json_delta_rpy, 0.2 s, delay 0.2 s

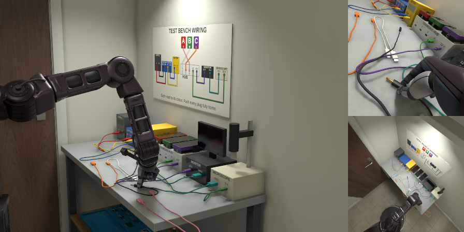R 229 -529 13, 16 26 -95, 85 -53 -1, 0, tips 14 30 105, 13 48 107, 5 36 54, -8 34 49, -18 33 45. Base. Camera -1114 -300 523, 95 -25 -19, -25 -97 0

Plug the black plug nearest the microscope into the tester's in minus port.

{"arm": {"position": {"x": 3.6, "y": 3.7, "z": 17.6}, "thumb": {"thumb_x": -1.1, "thumb_y": -7.5, "thumb_z": 3.5}, "index": {"index_x": -1.4, "index_y": 7.4, "index_z": 3.9}, "little": {"little_x": -0.2, "little_y": 0.9, "little_z": -0.8}}}
